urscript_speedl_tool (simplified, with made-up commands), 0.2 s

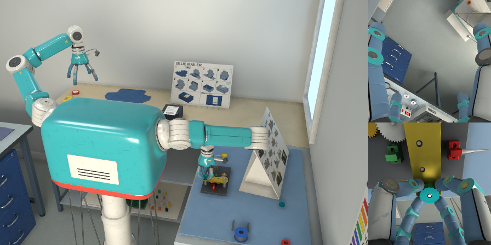R 104 1101 1420, -1 100 -1, -88 -1 -48, 24, tips 0 -19 121, 19 0 122, 0 19 122, -18 0 123. L -498 689 1666, 0 100 0, 97 0 -24, 126, tips 0 73 123, 73 0 123, 0 -73 123, -73 0 123. Base. Camera 1175, 0 49 87, 100 0 0

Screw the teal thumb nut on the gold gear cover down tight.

right: speedl(in_tool([0.000, 0.000, 0.000, 0.00, 0.00, 0.00]), a=5)
right: rq_move(217)
right: set_thumb([0.000, 0.035, 0.000])
right: set_index([-0.005, 0.000, 0.000])
right: set_middle([0.000, 0.010, 0.005])
right: set_ring([-0.010, 0.000, 0.000])
left: speedl(in_tool([0.000, 0.000, 0.000, 0.00, 0.00, 0.00]), a=5)
left: rq_move(0)
left: set_thumb([0.000, 0.000, 0.000])
left: set_index([0.000, 0.000, 0.000])
left: set_middle([0.000, 0.000, 0.000])
left: set_ring([0.000, 0.000, 0.000])
set_base([0.000, 0.000, 0.00])
